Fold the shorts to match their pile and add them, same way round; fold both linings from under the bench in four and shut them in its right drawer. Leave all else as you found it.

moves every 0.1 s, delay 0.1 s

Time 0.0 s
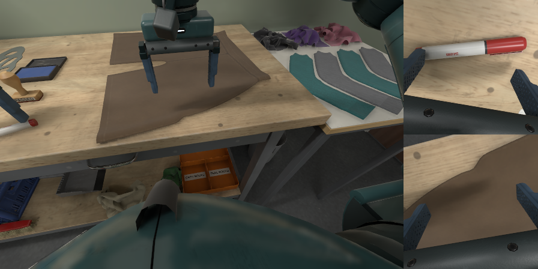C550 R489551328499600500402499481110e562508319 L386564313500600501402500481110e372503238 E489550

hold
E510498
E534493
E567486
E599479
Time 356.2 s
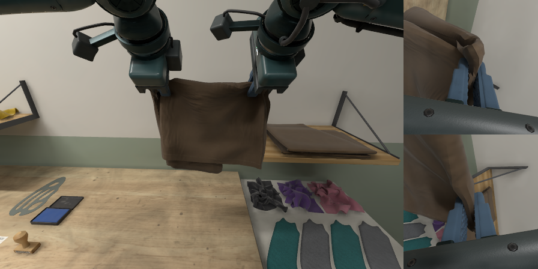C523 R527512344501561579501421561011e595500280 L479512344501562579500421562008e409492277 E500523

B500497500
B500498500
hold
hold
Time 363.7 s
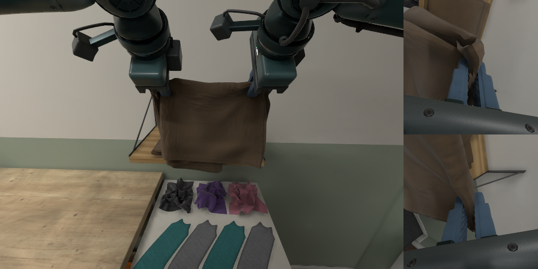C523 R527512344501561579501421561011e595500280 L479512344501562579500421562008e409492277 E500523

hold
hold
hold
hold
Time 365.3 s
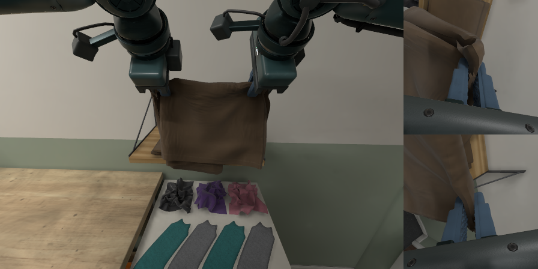C523 R527512344501561579501421561011e595500280 L479512344501562579500421562008e409492277 E500523

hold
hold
R496492508505500500500 L496492509506500500500
R491484516510499500500 L491483518511500500500
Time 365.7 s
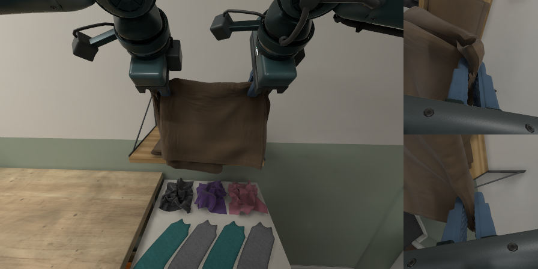C523 R526511345501559581501419559011e594500280 L478511346501559581500419559008e408492277 E500523

R489481520513499500500 L489480522512499500500
R489481520513499500500 L490480522513499500500
R490480519513499500500 L491480521513500500500
R490481519512499500500 L490481521512500500500
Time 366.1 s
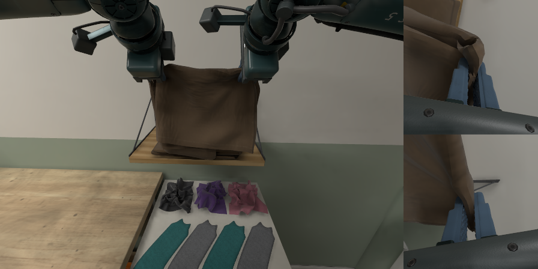C523 R522503353500546589500411546011e591499282 L474503354500545589500411545008e407493277 E500523

R492489524510499500500 L492488525510500500500e499503503
R495496529508499500500 L495495530509501500500e502505507
R497499532508499500500 L497499533508501500500e503507510
R497500532507499500500 L497500532507501500500
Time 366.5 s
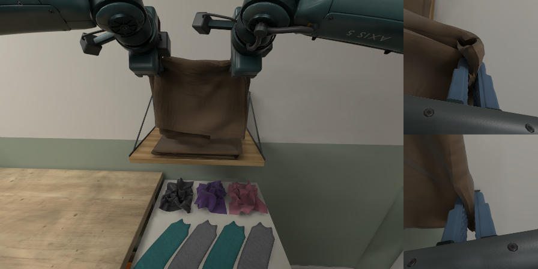C523 R519499366499532595499405532011e586501286 L471499368501532595500405532008e407496280 E500523

R496499531507499500500 L497499531507501500500
R496499531507499500500 L496499531507501500500
R496499531507499500500 L496499531507501500500
R496500531507499501500 L497499532507501500500
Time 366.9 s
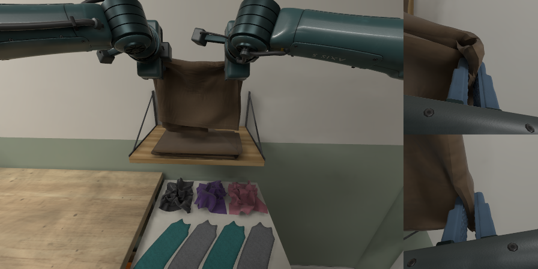C523 R518499380498522597499403522010e582505291 L469499382502522597500403522008e409500286 E500523

R496500531507499501500 L497499531507501500500e508508511
R496499531507499500500 L497499530507501500500e508508510
R498500530506498500500 L498500530507501500500e510509512
R499501529505498500500 L499501530506501499500
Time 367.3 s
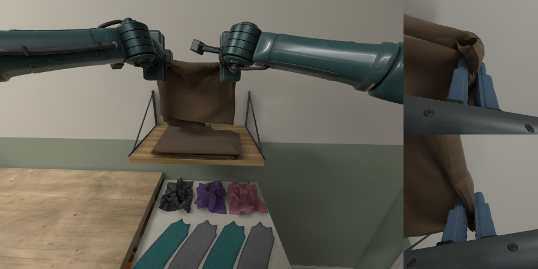C523 R516499394496513599499401513010e577509296 L468499396503513599501401513008e413504291 E500523

R500502530505499500500 L501502530505502499500
R500502530505499501500 L500501530505502500500
R499502530505498501500 L500501531505502500500
R499502530505498500500 L500501530505501500500
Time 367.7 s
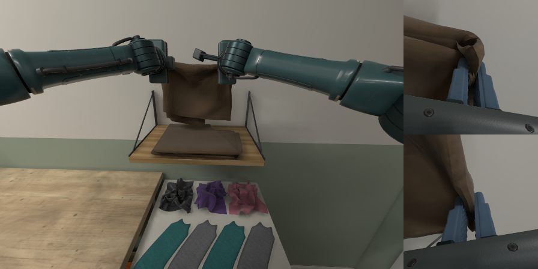C523 R516500407494506600500400506010e570514301 L468500409506506600500400506008e419510297 E500523

R500502530505498500500 L500502530506501500500
R500501530505499500500 L500502530506502499500
R499501530505499500500 L500502530505502499500
R499501527505499501500 L500500528505501500500
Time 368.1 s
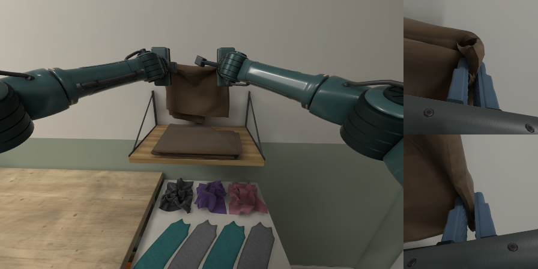C523 R516501421492500600500400500010e559519304 L468501423508499600500400499008e429516303 E500523

R500501516504499501500 L500500517
R500499505
hold
hold
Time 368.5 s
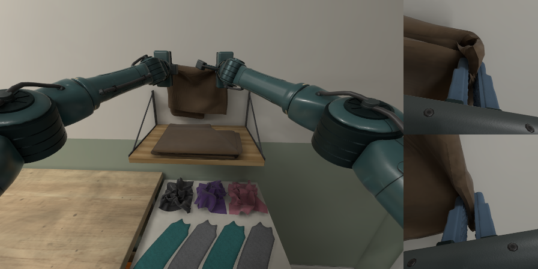C523 R516501425491496600500400496010e553522306 L468502427508497600500400497008e435519305 E500523

hold
hold
L500498500
hold
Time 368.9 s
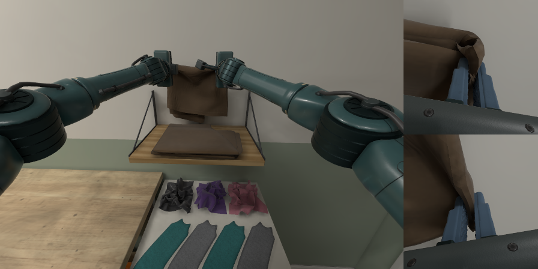C523 R516501425491496600500400496010e553522305 L468501427508497600500400497008e435519305 E500523

hold
hold
hold
hold
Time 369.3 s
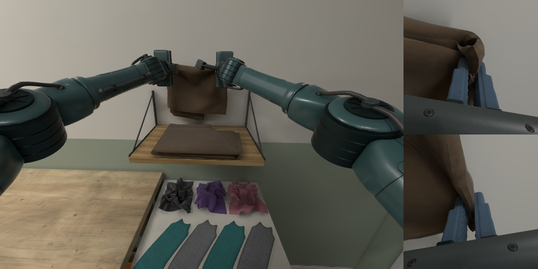C523 R516501425491496600500400496010e553522305 L468501427508497600500400497008e435519305 E500523

hold
hold
hold
hold
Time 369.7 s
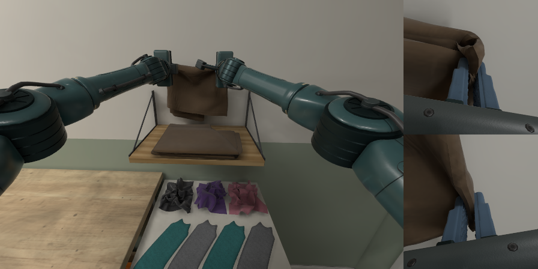C523 R516501425491496600500400496010e553522305 L468501427508497600500400497008e435519305 E500523

hold
hold
hold
hold
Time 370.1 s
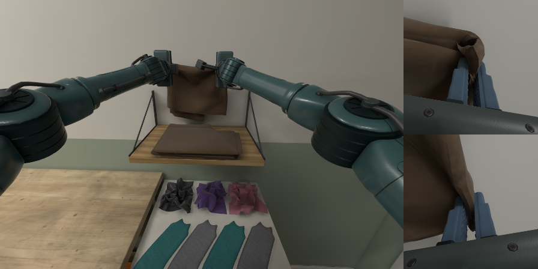C523 R516501425491496600500400496010e553522305 L468501427508497600500400497008e435519305 E500523

R500503501 L499505501
R501507501 L499510502
R500509502 L500512503
R501509503 L500511502
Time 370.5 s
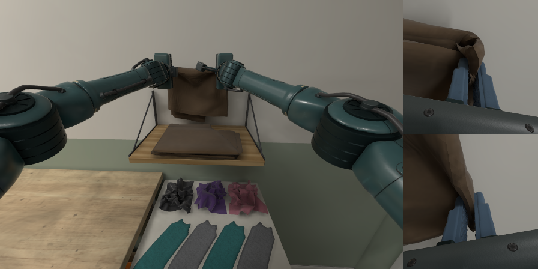C523 R516504426491496600500400496010e554523306 L468505428508497600500400497008e435521305 E500523

R501509502 L500512502
R500509500 L499512501e497503501
R500509496499500500500 L500511496499500500500
R501510490497501500500 L500509490498499500500
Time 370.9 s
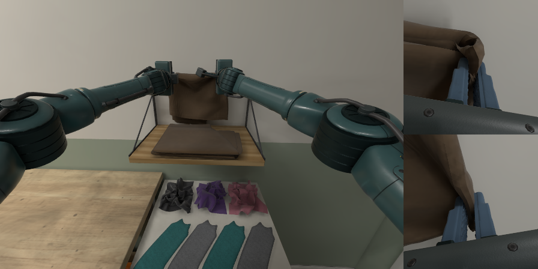C523 R516508426491497600500400497010e556525306 L468510428508498600500400498008e432522305 E500523

R501510487497501500500e519494497 L500509487498499500500
R501510486497501499500e518494497 L500510486498499500500
R501511487497501499500 L499511487497499500500
R500512488497500500500 L500511488497500500500
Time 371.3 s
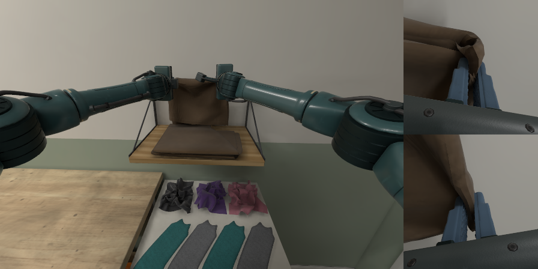C523 R517513420493502600499400502010e564523305 L468515422507502600500400502008e425521304 E500523

R500512487497500500500 L500511487497500500500
R500512486497501500500 L500511486497499500500
R500512485497501500500 L500511485497499500500
R500513485497501500500 L500512485497499500500
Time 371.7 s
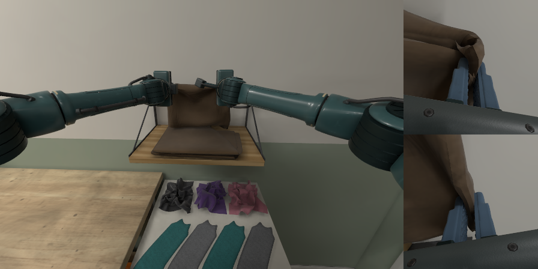C523 R516518414493506600499400506010e570523304 L468520416506506600500400506008e419521302 E500523

R501513486497501500500 L500513486497499501500
R500514486496501500500 L500513486497499501500
R500514486496501500500 L500513486497499500500e491497495
R500514485497501500500 L500513486497499500500
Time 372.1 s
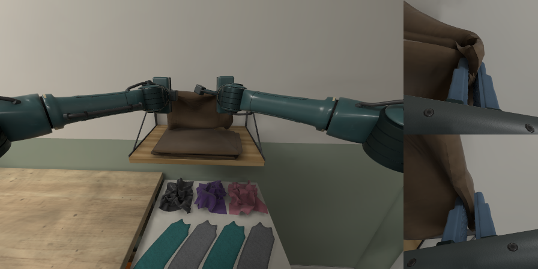C523 R517524408495511599500401511010e574523303 L468526410504511599501401511008e415520300 E500523

R501514485497501500500 L500513486497498500500
R500515486497502500500 L500512486497498500500
R500515487497502500500 L499512486497499500500
R500515486497502499500 L499513485497499500500
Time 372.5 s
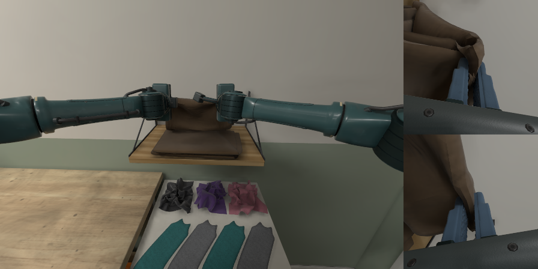C523 R517531402497515599500401515010e578524303 L468531404502515599500401515008e411520299 E500523

R500514485497501500500 L500513486497498500500
R501514486497501500500e506500498 L501513487
R501514486497501500500e505499498 L501514487498499500500
R500514486e505500498 L499514487497499500500
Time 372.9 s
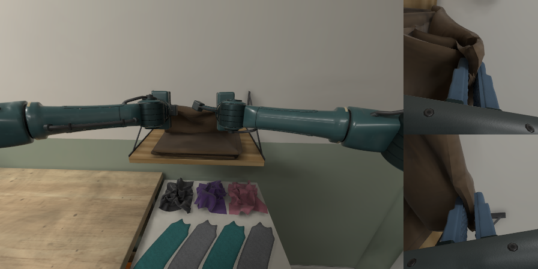C523 R517537395499519598500402519010e580525302 L468537397500519598500402519008e409521298 E500523

R500515486498501500500 L499514487497499500500
R500513487497501500500 L500512487498499500500
R500508492 L500508492
hold
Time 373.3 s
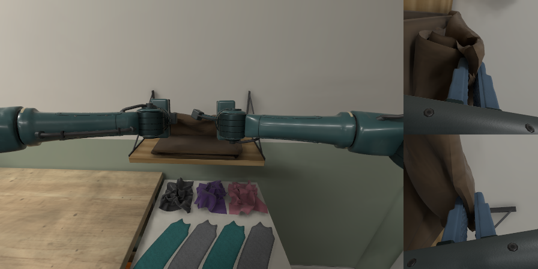C523 R517542390500522597500403522010e582525302 L468542393499522598500402522008e407522298 E500523

R500501500 L500501500499500500500
hold
hold
hold
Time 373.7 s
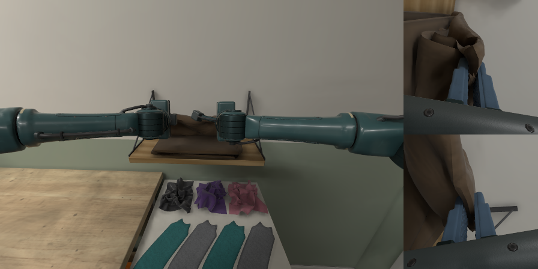C523 R517542390500522597500403522010e582525302 L468542393499522597500403522008e407522298 E500523

hold
hold
R499500499
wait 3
R500503494 L500503494499500500500
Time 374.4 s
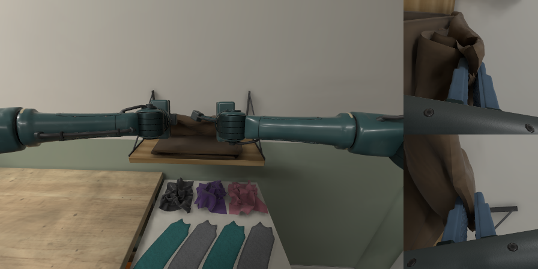C523 R516542390500522597500403522010e582525302 L468542393499522597500403522008e407522298 E500523

R500507488499500500500 L500507489e496497497
R501508486498500500500 L500508486499500500500
R501508486498500500500 L500508486498500500500
R500508486498500500500 L500508487
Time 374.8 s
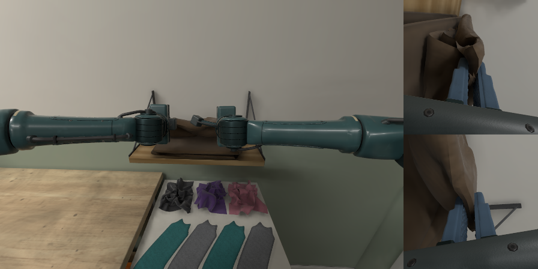C523 R517546385499524597500403524010e584526301 L468546387500524597500403524008e405522296 E500523

R500508486 L499508487498500500500
R500509488498500500500 L499509488
R501510489 L500509490498500500500
R501510490498500500500 L501510491
